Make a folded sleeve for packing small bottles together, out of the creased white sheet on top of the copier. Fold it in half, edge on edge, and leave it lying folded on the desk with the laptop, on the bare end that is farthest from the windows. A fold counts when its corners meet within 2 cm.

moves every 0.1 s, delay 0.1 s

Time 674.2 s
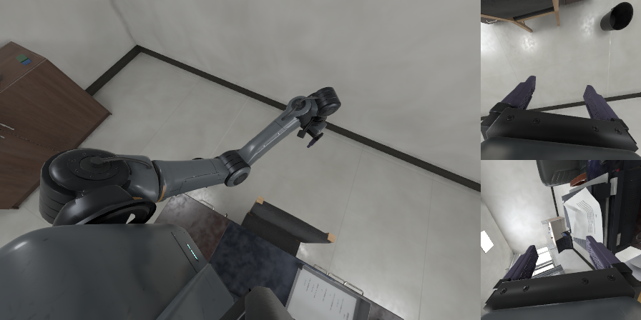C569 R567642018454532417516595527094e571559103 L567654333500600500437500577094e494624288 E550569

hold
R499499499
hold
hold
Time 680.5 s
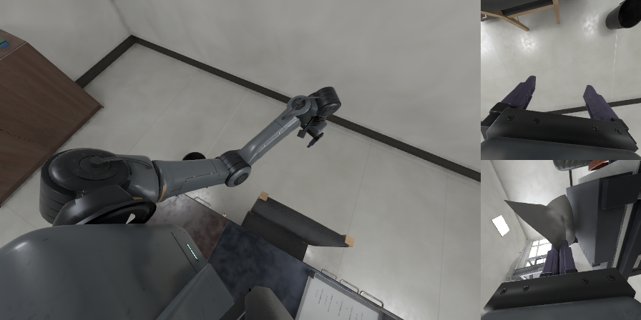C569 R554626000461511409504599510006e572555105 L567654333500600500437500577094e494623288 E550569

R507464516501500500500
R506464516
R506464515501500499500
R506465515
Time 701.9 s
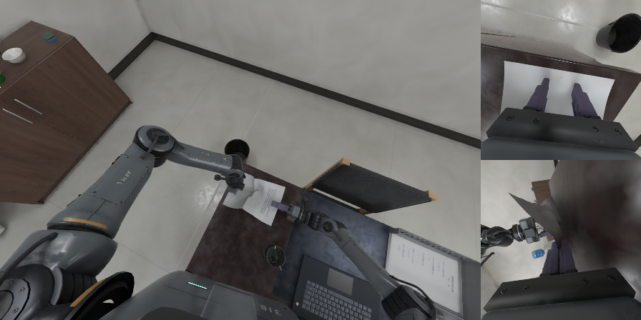C569 R540712269413527542524596488006e608629191 L494721292500600500543500590045e439602298 E515569

L500503500
L500503500
L500503500
L500503500
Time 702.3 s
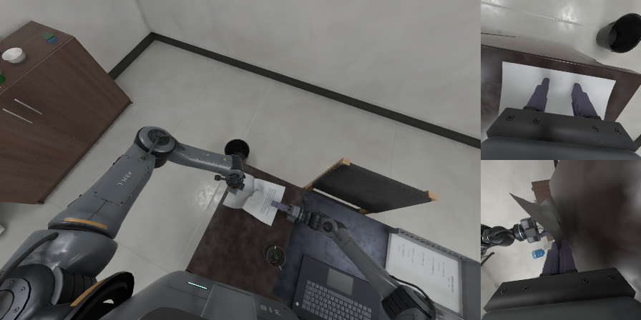C569 R540712269413527542524596488006e608629191 L494722292500600500543500590045e439603298 E515569

L500503500
L500503500
L500503500
L500503500
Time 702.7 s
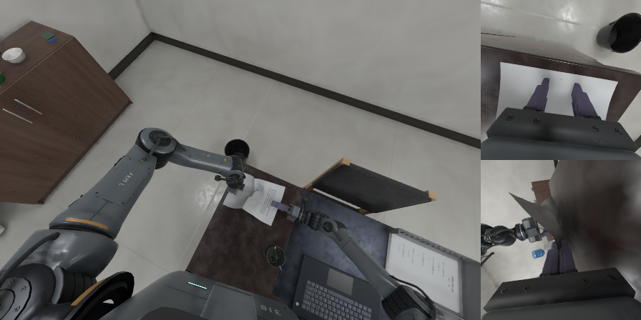C569 R540712269413527542524596488006e608629191 L494724292500600500544500590045e440604297 E515569

L500503500
L500500500
hold
hold
hold
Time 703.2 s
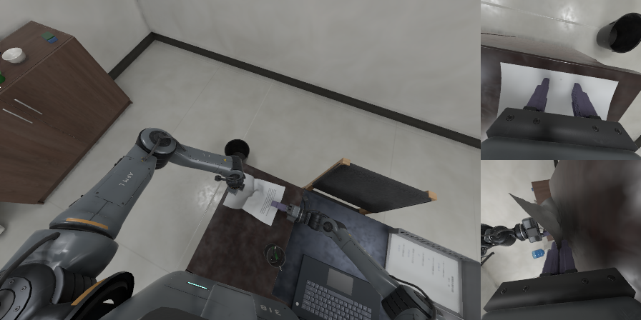C569 R540712269413527542524596488006e608629191 L494724292500600500544500590045e440604297 E515569

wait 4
L500501500
L500502501
hold
L500503500
R502500499
R505500498
R507500497
R506500497
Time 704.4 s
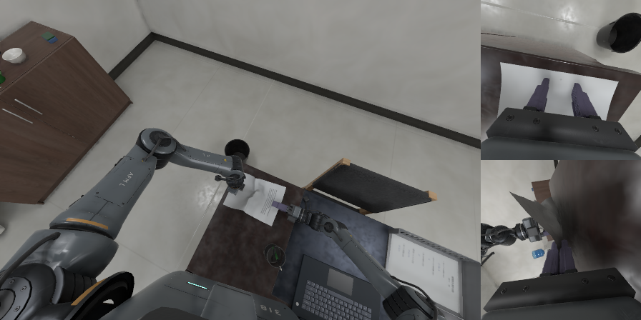C569 R542712269413527542524596488006e608628191 L494724292500600500544500590045e440604297 E515569

R505500497
R505500497
R504500498
R503500499
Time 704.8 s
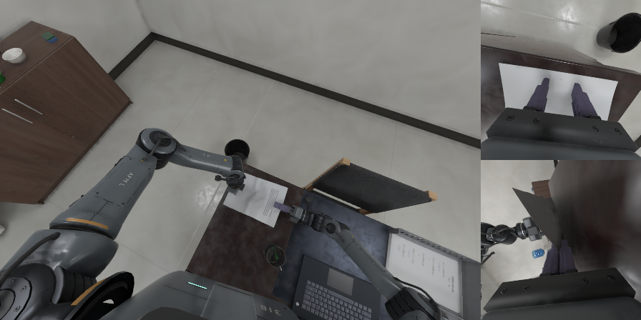C569 R543712268413527542524596488006e609628190 L494724292500600500544500590045e440604297 E515569

R503500499
R503500499
R503500499
L499503500500500500500
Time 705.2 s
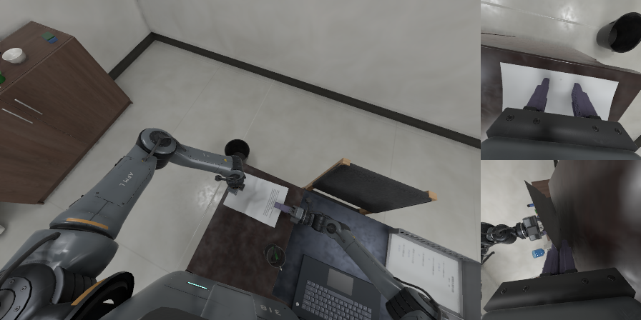C569 R544712267413527542524596488006e609628191 L494724292500600500544500590045e440604297 E515569

hold
hold
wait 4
L499497500
L499490500
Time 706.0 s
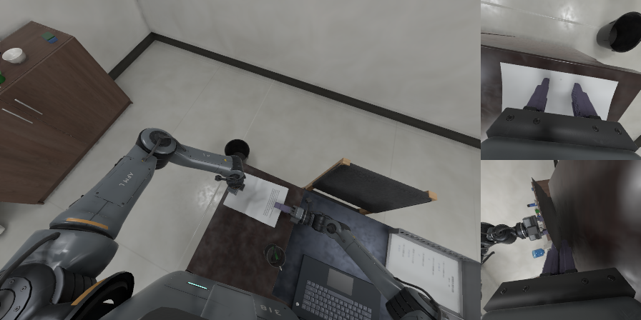C569 R544712267413527542524596488006e609628190 L494723292500600500544500590045e439603297 E515569

L500485500
R498500501 L499484501500500500540
R491502504499500499500 L496485502500500500540
R483504508499500497500 L493485503500500500540
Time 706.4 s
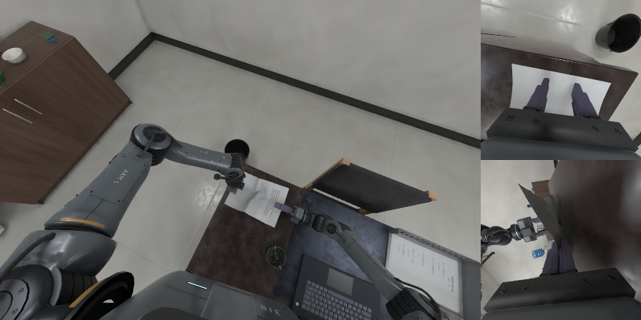C569 R543712268414528542525596487006e608628191 L493716292500600500544500590045e436599299 E515569

R478504510499500497500 L490486504500500500540
R478504510498500497500 L490487505500500500540
R480505510498500496500 L490490505500500500536
R480505510499500496500 L488493505
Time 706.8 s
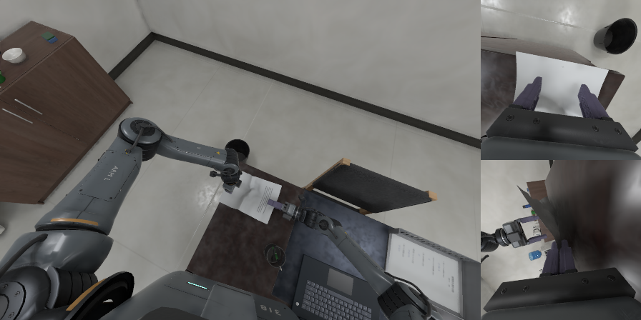C569 R534714272415533541530594485006e605631194 L489711294500600500544499590085e431595301 E515569

R479504509499500497500 L486496506
R479504509498500497500 L484498507e489493502
R480505510498500497500 L484500508
R480504510499500497500 L484500508
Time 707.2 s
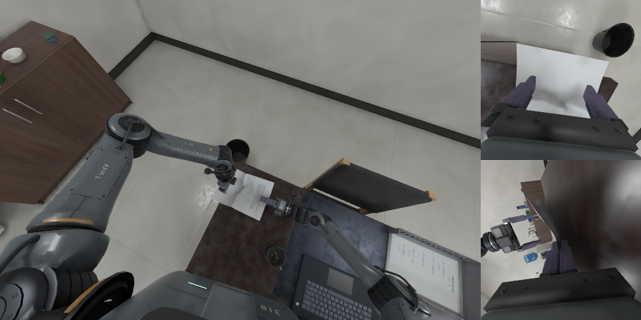C569 R525716277416538540534593483006e601634197 L483709298500600500544500590093e425592302 E515569

R479504509499500497500 L483500508
R481505508498501497500 L484500507
R488503506 L491500504
R497501502500500499500
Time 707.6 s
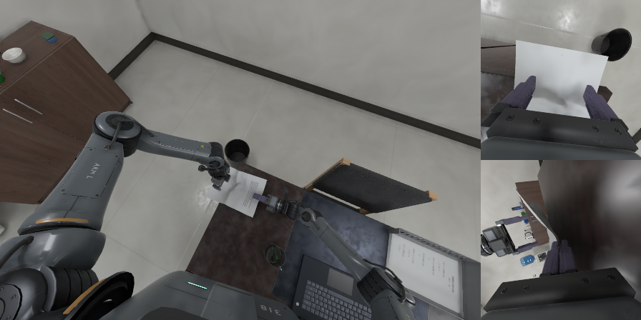C569 R517718280418541540537591481006e597636200 L476709300500600500544500590093e420591302 E515569

hold
hold
hold
hold
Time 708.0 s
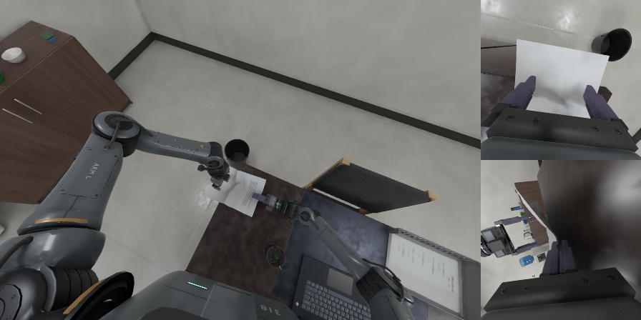C569 R517718280418542540537591482006e597636201 L477709300500600500544500590093e420591302 E515569

hold
hold
L499509500
L499518500
R500500500 L500520500
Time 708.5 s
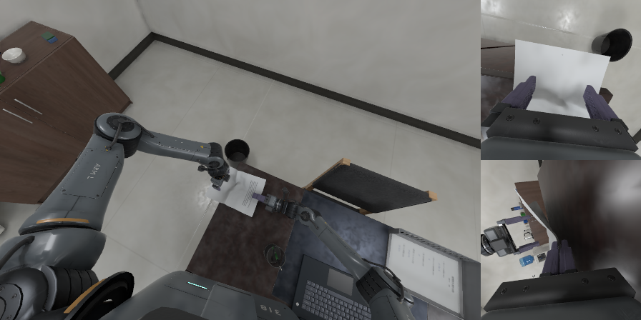C569 R517718280418542540537591482006e597636201 L476713300500600500544500590093e421594301 E515569

L501519500
L500515500
L500510500
L500507500
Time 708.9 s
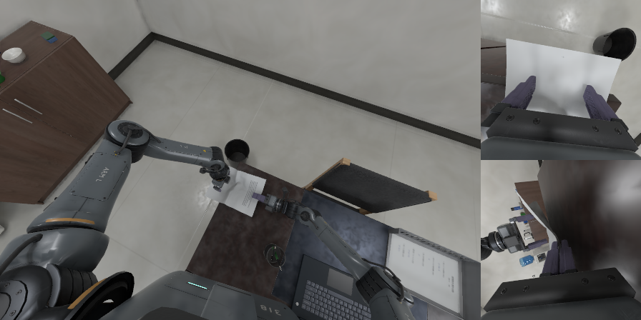C569 R517718280418542540537591482006e597636201 L477720300500600500544500590093e423598300 E515569

L500508500e505503499
L500508500e505503499
L500507500e504503499
Le501503499
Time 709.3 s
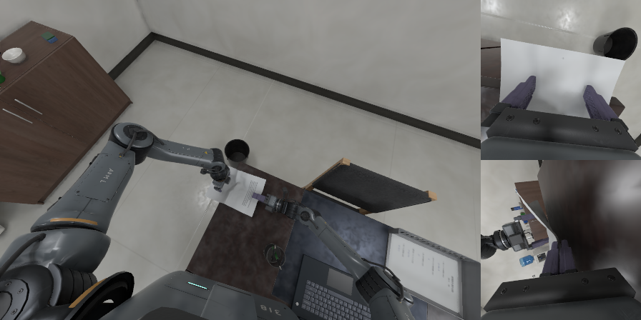C569 R517718280418542540537591482006e597636201 L476723300500600500544500590093e425600299 E515569

L500501500
hold
hold
hold
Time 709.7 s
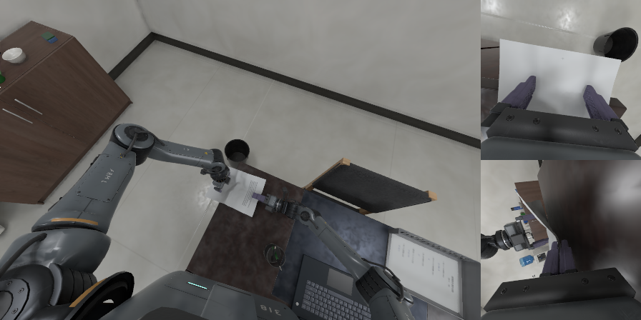C569 R517718280418542540537591482006e597636201 L476724300500600500544500590093e425600299 E515569

L500503500
L500506500
L500507500
L500507500
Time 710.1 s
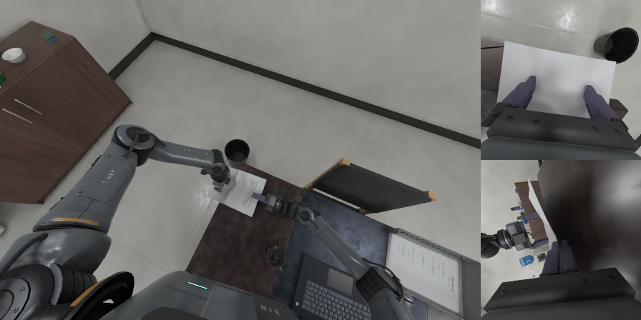C569 R517718280418542540537591482006e597636201 L476726300500600500544500590093e425601298 E515569

L500507500
L500507500
L500507500
L500506500
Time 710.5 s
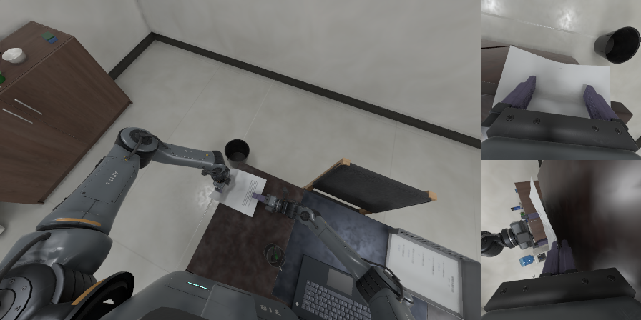C569 R517718280418542540537591482006e597636201 L476729301500600500544500590093e426603298 E515569

hold
hold
L500501500
hold
hold
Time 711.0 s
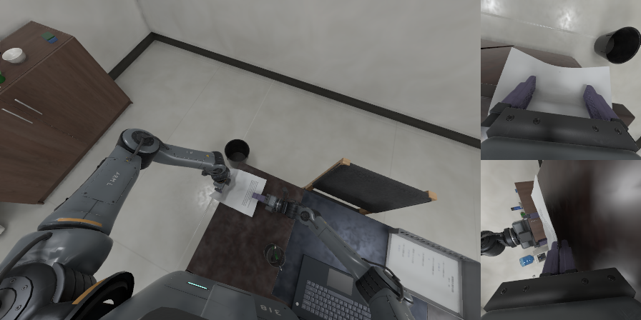C569 R517718280418542540537591482006e597636201 L476730301500600500544500590093e427604297 E515569

hold
L498493501
L496486502
L496483502
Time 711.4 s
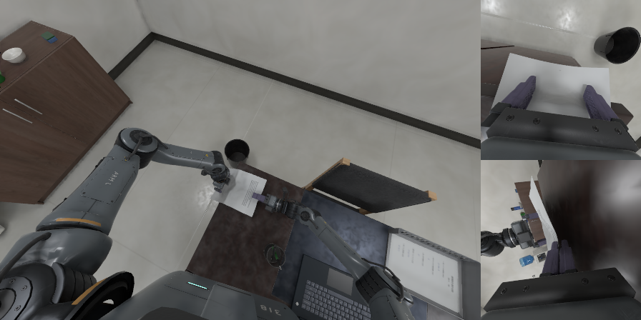C569 R517718280418542540537591482006e597636201 L476727301500600500544499590093e425602298 E515569

L497482501
L500480500e495485506
L502478500
L503478499
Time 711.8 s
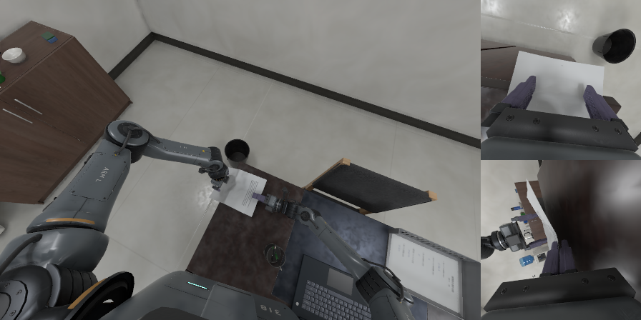C569 R517718280418542540537591482006e597636201 L475718301500600501544499590093e422596300 E515569

L503480498
L502487499
hold
L500500500
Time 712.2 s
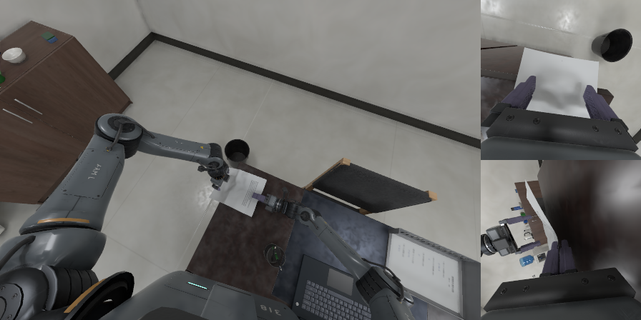C569 R517718280418542540537591482006e597636201 L476712301500600500544499590093e420593301 E515569

hold
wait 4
R493500503499500499500 L501501500
R487501506 L502501499
R484501508499500498500 L502501499
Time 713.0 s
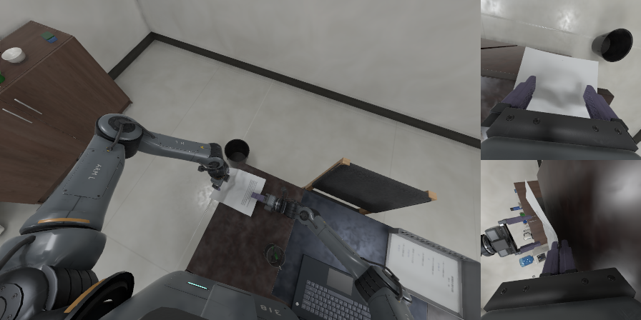C569 R514718282418543539538590481006e595637202 L477712300500600500544500590093e421593301 E515569

R484501507 L502501499
R484501507500500498500 L503502499
R486501506 L502503499
R491501504499500499500 L501506499
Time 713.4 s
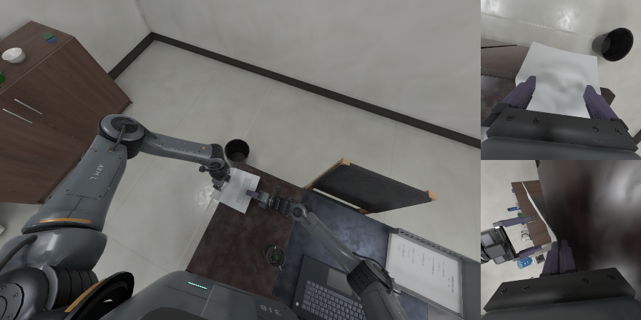C569 R507718285420545539540589481006e592638205 L478713300500600500544500590093e422594301 E515569

L500510500
L500512500
L500512500
L500512500
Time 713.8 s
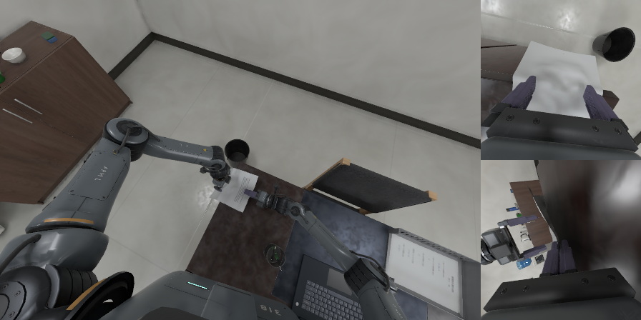C569 R507718285420545539541589480006e591639206 L477718300500600500544500590093e423597300 E515569

L500512499
L500512500
L500511500
L500507500
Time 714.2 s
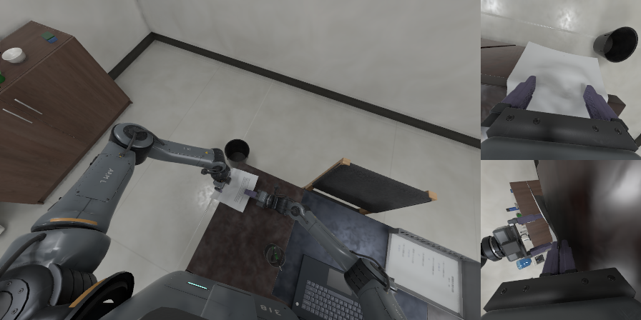C569 R507718285420545539541589480006e591639206 L477723300500600500544500590093e425600299 E515569

hold
hold
hold
hold
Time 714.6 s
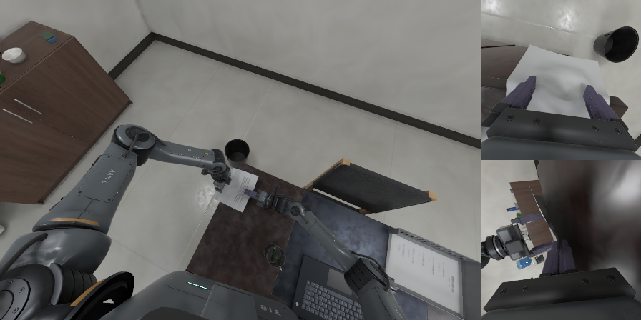C569 R507718285420545539541589480006e591639206 L477724300500600500544500590093e425601299 E515569

hold
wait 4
L500502500
L500505500
L501506499
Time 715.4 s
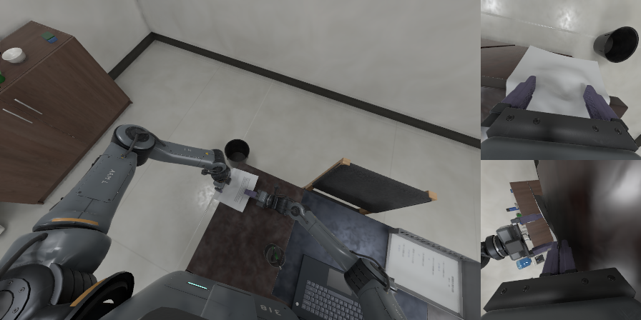C569 R507718285420545539541589480006e591639206 L477724300500600500544499590093e425601298 E515569

L501506499e506501500
L501506500
L502505500
L502505498
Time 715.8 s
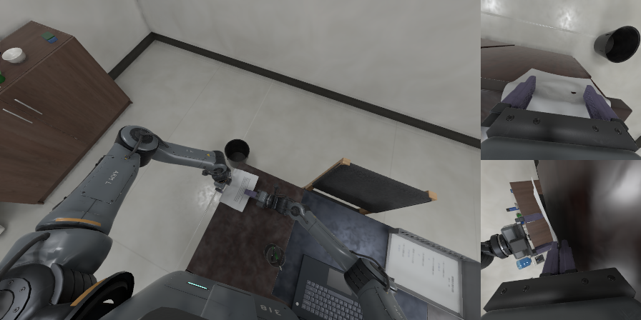C569 R507718285420545539541589480006e591639206 L478727300500600500544500590093e428602298 E515569

L502505499
L502506499
L502506499
L502506499
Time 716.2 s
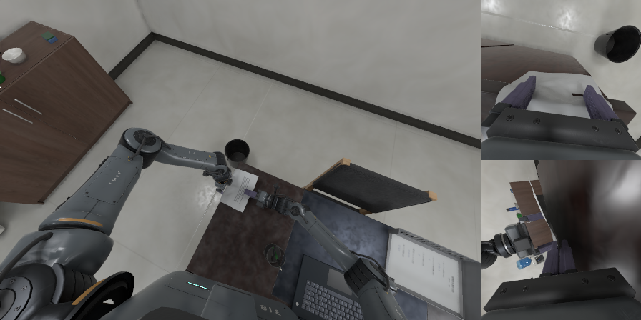C569 R507718285420545539541589480006e591639206 L479729299500600500544500590093e429604297 E515569

L501506499
L501506500
L501505500
hold
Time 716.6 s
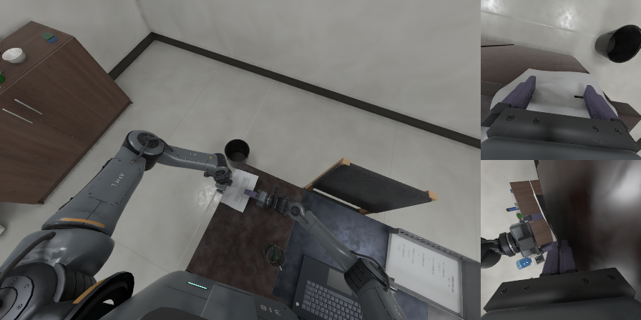C569 R507718285420545539541589480006e591639206 L479732299500600500544500590093e430606296 E515569

L501501499
hold
hold
L500500500
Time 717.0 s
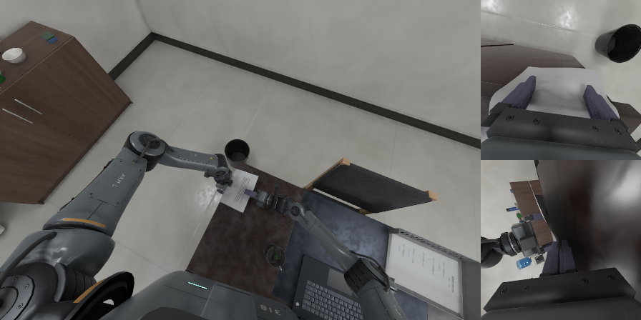C569 R507718285420545539541589480006e591639206 L479732299500600500544500590093e430606296 E515569

hold
hold
hold
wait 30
L494497503
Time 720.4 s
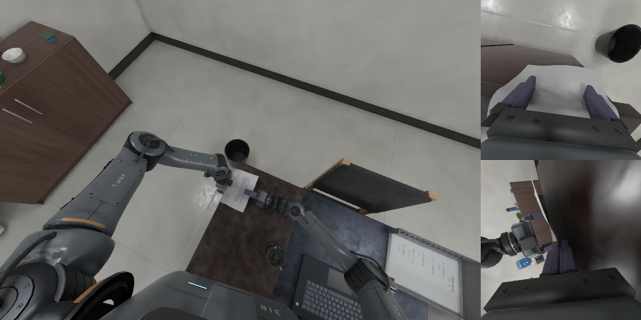C569 R507718285420545539541589480006e591639206 L479732299500600500544500590093e430606296 E515569

L487493506
L484492508
L484492508
L485492507
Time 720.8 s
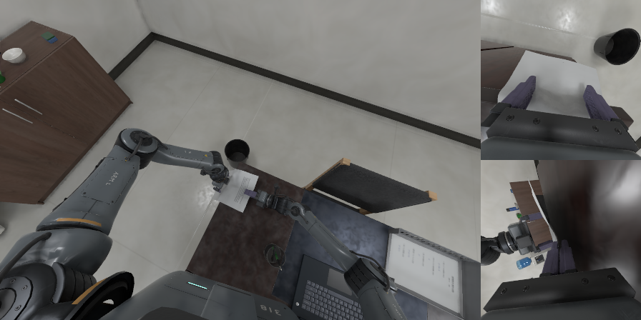C569 R507718285420545539541589480006e591639206 L473729302500600501544499590093e424603298 E515569

R500498500501500501500 L485490507
R498490501502500503500 L482476509
R496483502502500505500 L480461509e474469507
R495479503503500506500 L480454510e473464506
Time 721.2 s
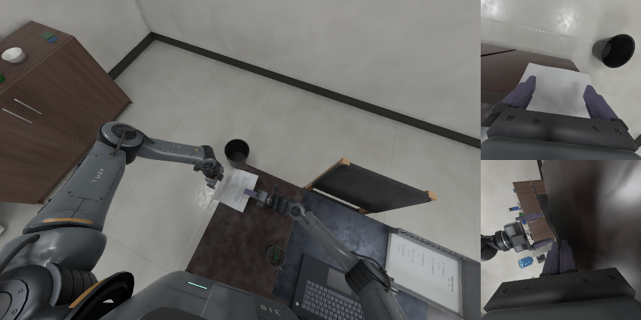C569 R506714286418541540537591482006e592638205 L465719306500600501544499590093e415594300 E515569

R496478503503500507500 L483456508499499500500
R497478501503500507500 L490466503496495499500
R497479500503500507500 L497477500493491498500
R497478501503500507500 L500484498491488498500
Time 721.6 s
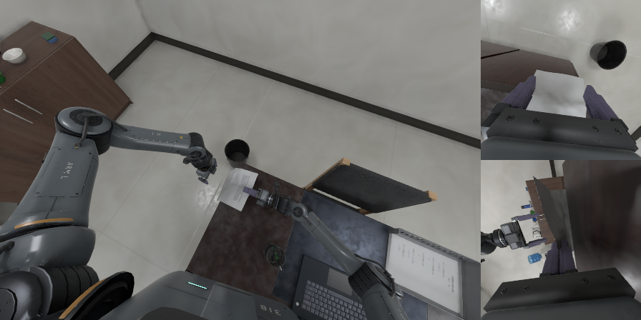C569 R504705287414531541527595486006e594638203 L460703308502600496537503593093e405584300 E515569

R498477501503500506500 L502486498491486497500
R500476501503500506500 L501488498491485497500
R500476499503500506500 L502488498490485497500
R501476499503500506500 L503488497490485496500
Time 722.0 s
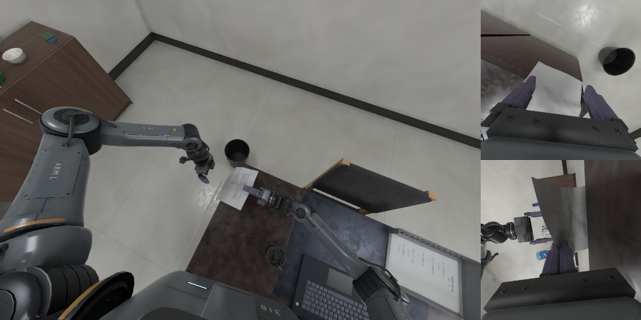C569 R504695287412521543519598490006e596637200 L461697307509598483516516597093e401583299 E515569

R502476500503500506500 L504487497491485496500
R502476500503500505500 L504487497491485497500
R501475499503500505500 L505487498491485497500e492496497
R502476499502500506500 L504488497490485497500
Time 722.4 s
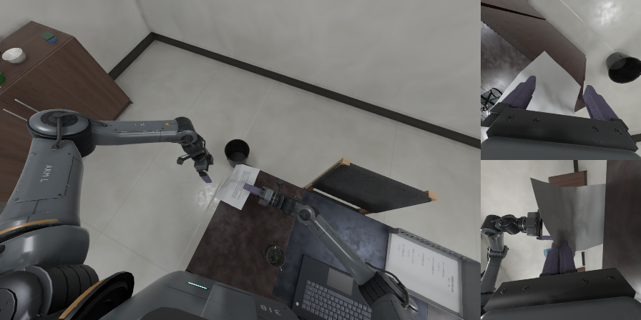C569 R505684287411513544511599495006e599635197 L463692306519594473495529596093e397582297 E515569

R502477498502500506500 L504487497490486496500
R504477498503500506500 L505487497491486496500
R506479498503500506500 L505487498491485497500
R508482497502500505500 L506487498491485497500
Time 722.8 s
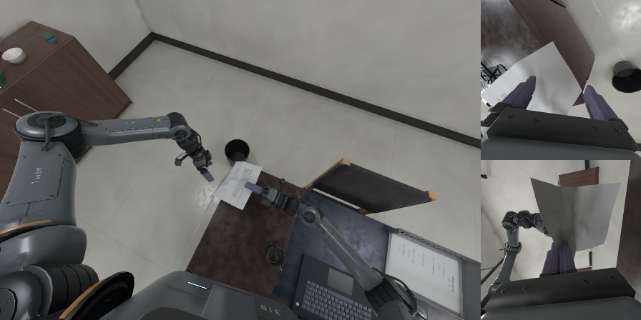C569 R506674286410503544503600498006e601634194 L465686305531589465476543587093e392582295 E515569

R509485496502500504500 L505487498491485496500
R510488495502500504500 L505487497490485496500
R510490495 L505487498490485497500
R512491495501499502500 L505486499491486497500
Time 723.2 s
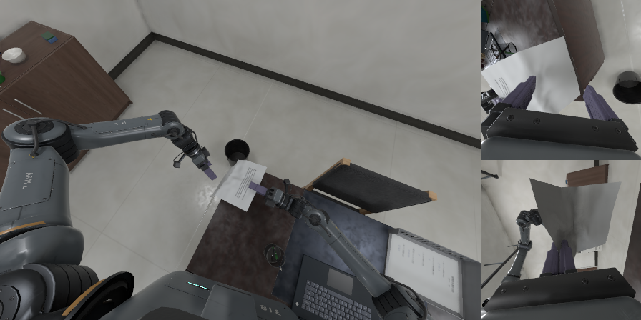C569 R511668284410498544498600501006e604632191 L467680304543581461459556572093e387583291 E515569

R513492494502499503500 L505486499491486496500
R514493493502500503500 L505487498491485496500
R514494492501500503500 L505487498491485496500
R514494493501500502500 L505486499491485496500
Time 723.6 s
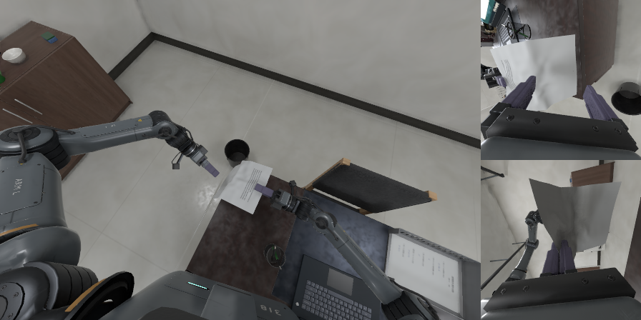C569 R517665281410493543494600503006e608629187 L469674303556573462448567553093e381584287 E515569

R515494494501500502500 L505486500491485496500
R515493493501500503500 L505487499490485497500e487498488
R514494493501500503500 L505487499491487497500
R508497496 L503492500495492498500
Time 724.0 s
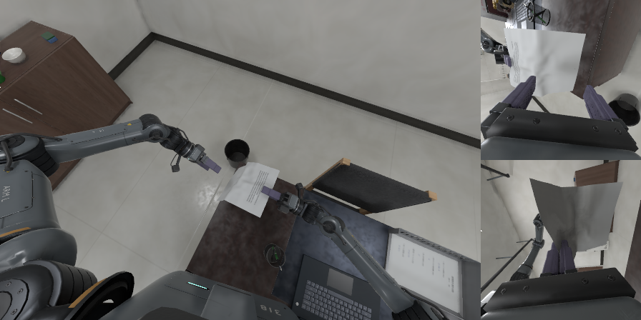C569 R523662278411490543490599504006e611626184 L472668303567565466442576531093e375584282 E515569

hold
hold
hold
L500500500
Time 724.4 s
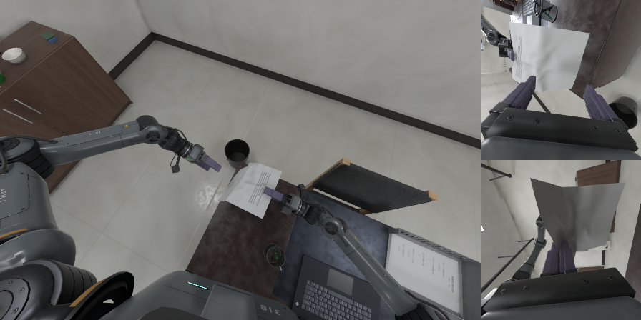C569 R524662277411489543490599504006e611626183 L472667303569565466442576528093e374584281 E515569

hold
hold
hold
hold
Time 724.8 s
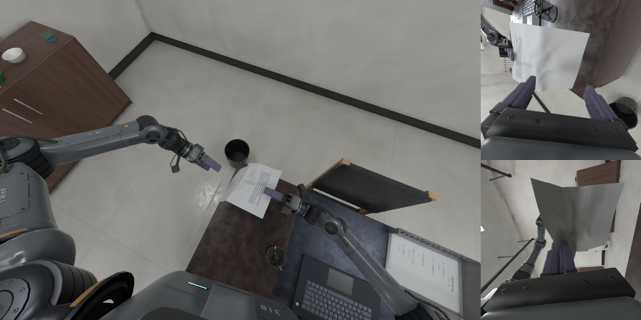C569 R524662277411489543490599504006e611626183 L472667303569565466442576528093e374584281 E515569

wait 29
L502500499
L514500494497501500500
L527500489495502499500
L534500487494503499500
L533500486494503500500
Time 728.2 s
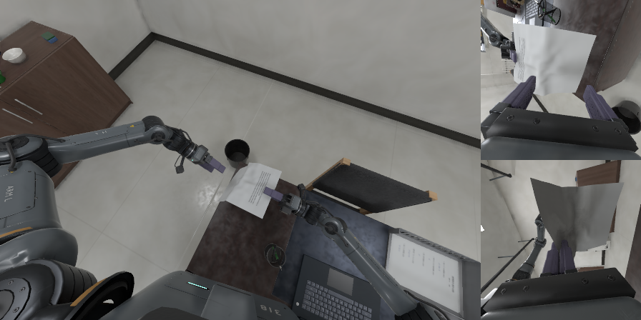C569 R524662277411489543490599504006e611626183 L480667299568562462443578526093e380588285 E515569

L532499487495503500500
L531500487495503500500
L527502488496502499500e520507511
L521504490497501499500
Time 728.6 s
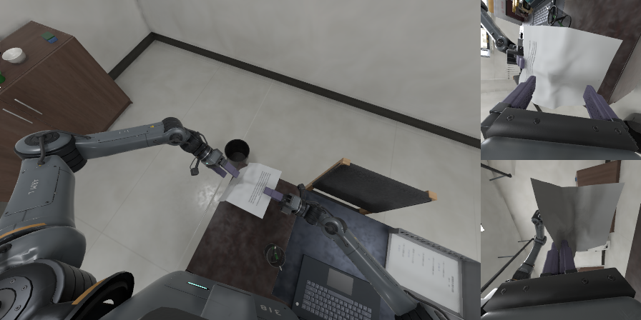C569 R524662277411489543490599504006e611626183 L494667293566559454444580522093e390592290 E515569

L514505492
L510507493
L508507494
L508507495
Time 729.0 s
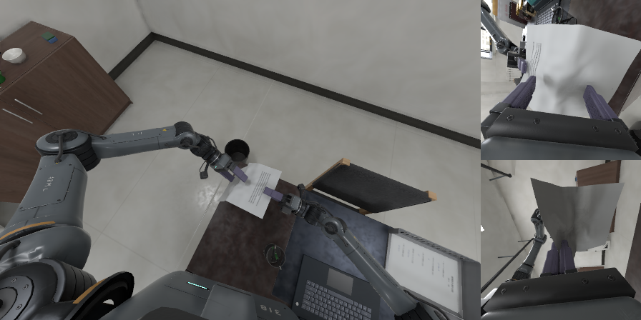C569 R524662277411489543490599504006e611626183 L500670290566557452445581521093e393595291 E515569

L507505496499500499500
L504502497499499497497
L503500498499498496500
R500500500 L503500498499499495500
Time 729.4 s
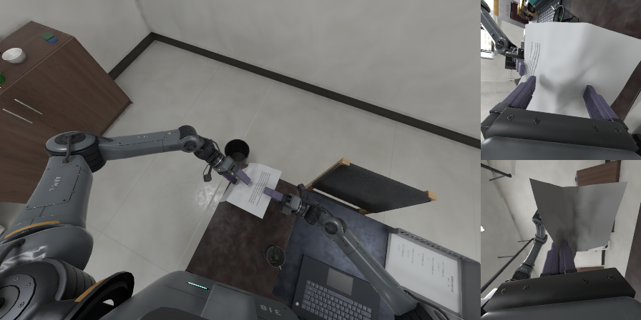C569 R524662277411489543490599504006e611626183 L502672288568555452447583519093e394597291 E515569

L503500499499499495500
L503500499499499496500
L503500498499499496493
L503500497499499495489
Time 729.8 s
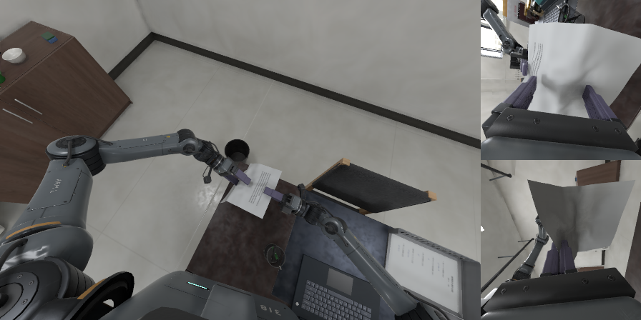C569 R524662277411489543490599504006e611626183 L504672287573550452452586517084e393599289 E515569

L503500498499499495500
L503500499499499496496
L504500499499498496500
L504499498499498496496
